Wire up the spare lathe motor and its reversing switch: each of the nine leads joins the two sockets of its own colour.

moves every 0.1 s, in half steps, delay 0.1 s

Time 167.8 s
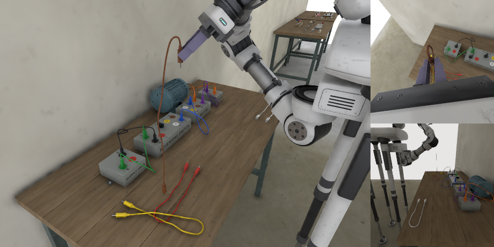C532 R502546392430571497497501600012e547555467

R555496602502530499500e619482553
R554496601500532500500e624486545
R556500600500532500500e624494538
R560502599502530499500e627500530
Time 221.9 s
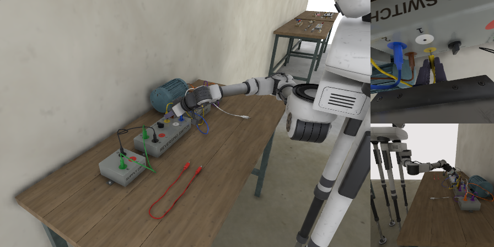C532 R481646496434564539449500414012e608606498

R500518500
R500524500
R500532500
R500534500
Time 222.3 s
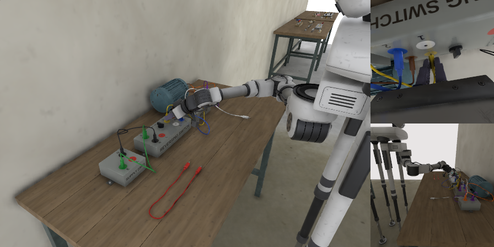C532 R481648496433563540449500414012e608608498

R500540500
hold
hold
R500522500
R500512500
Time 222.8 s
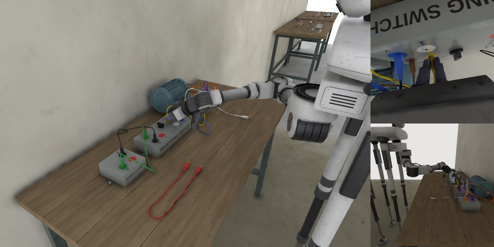C532 R481650495432561540450500414012e608610498

R500504500
R500496500
hold
hold
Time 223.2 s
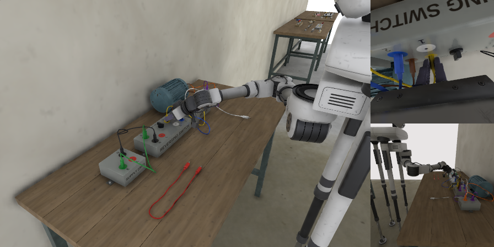C532 R481650496433564539449500414012e608608498

hold
R500498500
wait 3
R502498499500500500512
hold
hold
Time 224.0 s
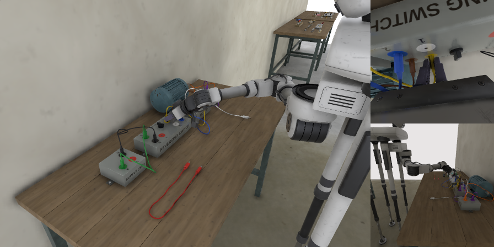C532 R481650496434564539449500414012e607608498

hold
R503498498
R517486490
R529472482
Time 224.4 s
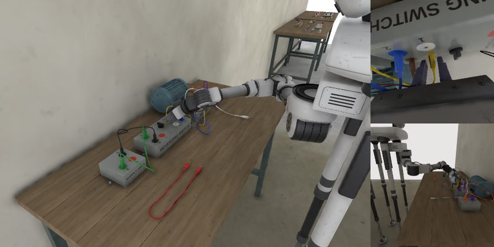C532 R482649495434564539449500414024e608607498

R532466475500504500500
R532468471500512500500
R531472465499522498500
R530474456499532498500
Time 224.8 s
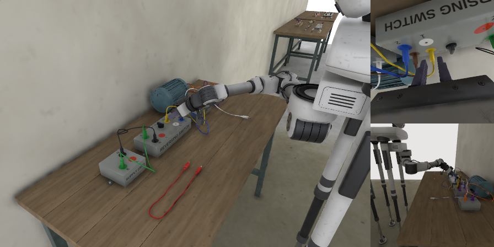C532 R488643491435564541446500416024e611604498

R528478448499538498500
R525484442497540499506
R522492437497540499500
R519498435496538497500e396472494
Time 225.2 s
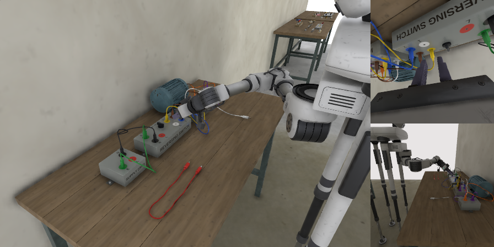C532 R494638481448565555427500431024e600600499

R515502432498538497500e387448485
R515504432498540497500e383436476
R513508433497540499500e387440467
R513510433497540499500e392446459
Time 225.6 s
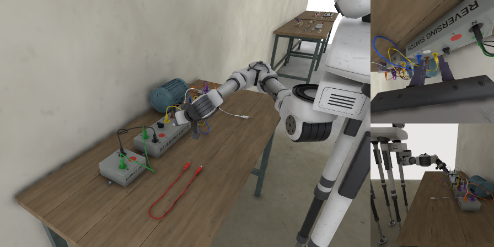C532 R498638467466567566411500454030e578592496

R512514436497540499500e398454452
R512516436496540497500e407458449
R510518435496538500500e412464441
R510520435496538500500e421468441
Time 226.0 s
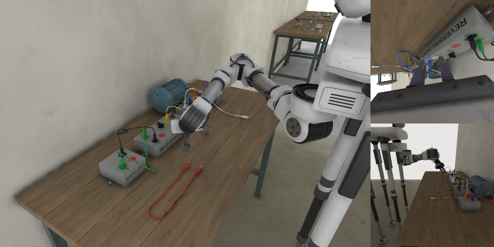C532 R501641454487568572402500481030e556581486

R511526437497540499500e427470440
R510530440497540499500e434474439
R509534442496538500500e441480439
R509538447496538500500e450482443
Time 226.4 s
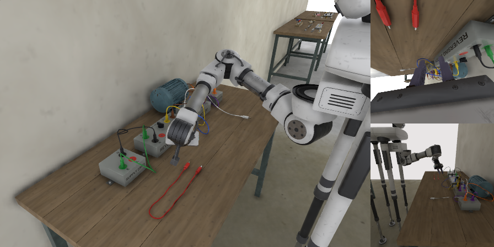C532 R503646441507569572400500510030e540575474

R507544455496538500500e456494449
R505546463497532499500e464504460
R503544477497522499500
R501534490498514501500
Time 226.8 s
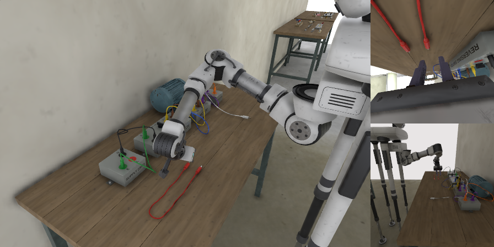C532 R504654432525570567406500535030e531574463

R501518497
hold
hold
hold
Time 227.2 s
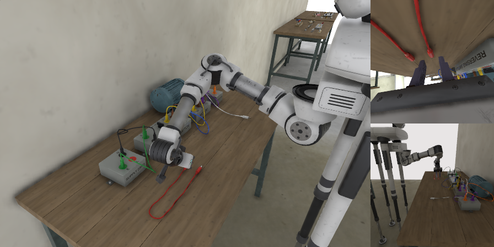C532 R505659430529570565409500541030e529577462

R503510505500502500491
R506520510498504501500
R506526510e502502503
R503524505e496496493
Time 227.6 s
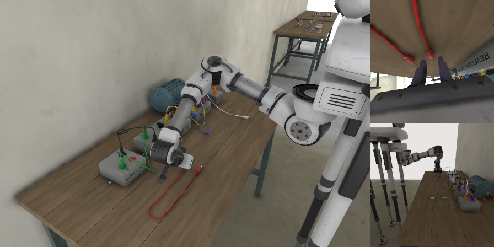C532 R506661432530571564410500543021e529578463

R501516502e493492488
R500510500e496488489
hold
hold
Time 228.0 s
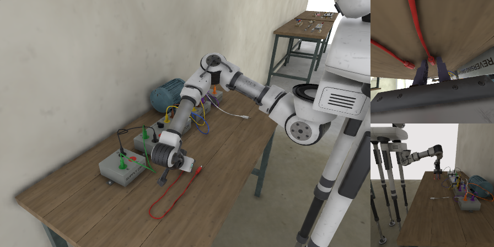C532 R506664432530571564410500543021e529576461

hold
R500500500500500500479
hold
hold
hold
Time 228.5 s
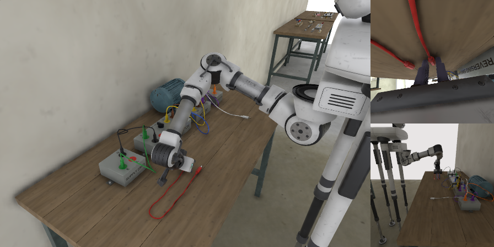C532 R506664432530571564410500543013e529576461

hold
hold
R498490501
R496470500
R493456499497504502500
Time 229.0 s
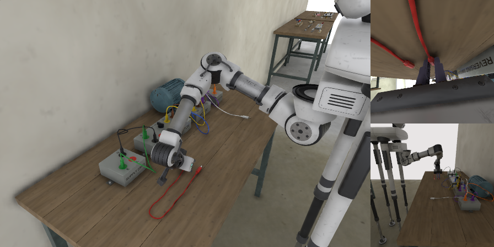C532 R506663432530571564410500543012e529575461

R490454499488510507500
R487454498481516511500
R483450498476520514500
R478448498474522515500
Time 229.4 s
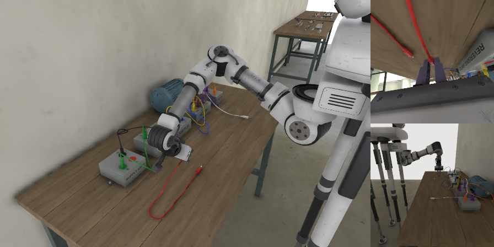C532 R503653432531579554413500550012e534569464

R476448498473522517500
R474450499474522519500e543510545
R471450498477524520500e540518544
R469452499477524520500
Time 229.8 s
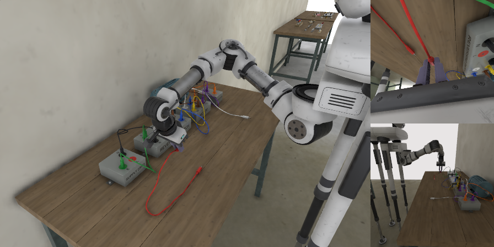C532 R498642431527591533423500563012e544566472

R469452497478522522500
R469452497479522523500
R466454496479522523500e532504524
R464456497480522525500e526528529
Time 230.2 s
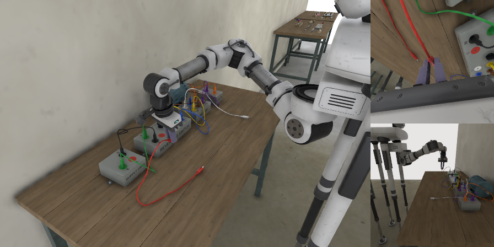C532 R491632430515598514434499575012e552567478

R463460495480524525500e522532527
R461462496482524526500e520518519
R459462496483522528500
R453464494484522529500
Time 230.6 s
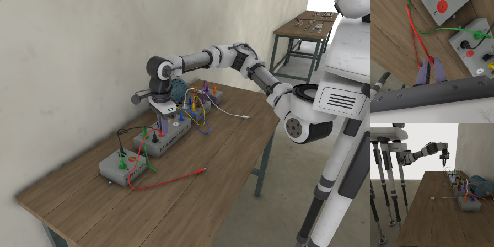C532 R483624429498600499448500585012e557571483

R451470495486522528500
R449476494486522528500
R446482494487522530500
R444490494489524529500
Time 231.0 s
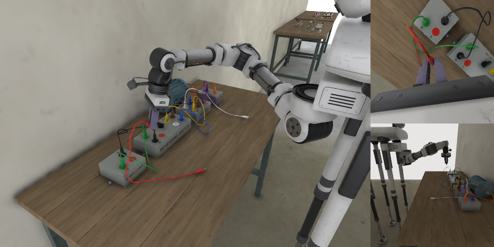C532 R473618428477597491462500592012e560572485

R444500494490524531500
R448514493492522532500
R454528496492522532500
R461538496494524531500
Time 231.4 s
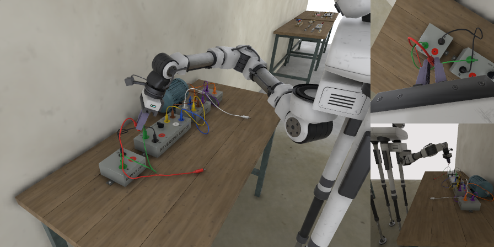C532 R462619427455589491478499598012e560574486

R469546499495524532500
R478550498497522531500
R484550500499520531500
R490552499499516523500
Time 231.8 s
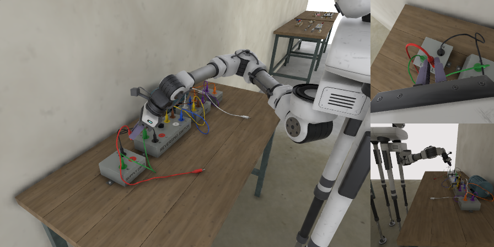C532 R456629426436577497494499600012e561579488

R492554498499510514500
R495554498499506507500
R497550502
R498536501
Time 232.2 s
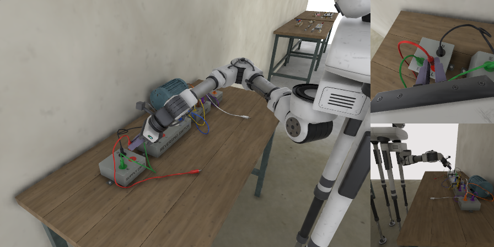C532 R454640426428570501501500600012e560587490

R500518500
hold
hold
hold
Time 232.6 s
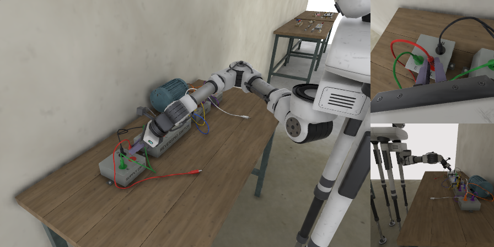C532 R454644426429570501501500600012e559591490

hold
R501504502497500504500
R501510502495500507500
R501514502
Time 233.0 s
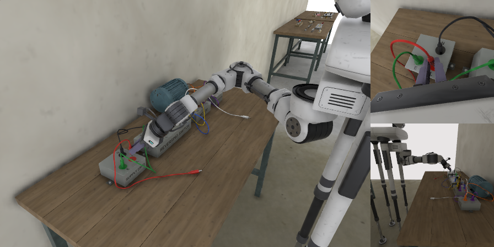C532 R455644426427569500501501600012e560591490

R500516500
R500514500
R500514500
R500514500
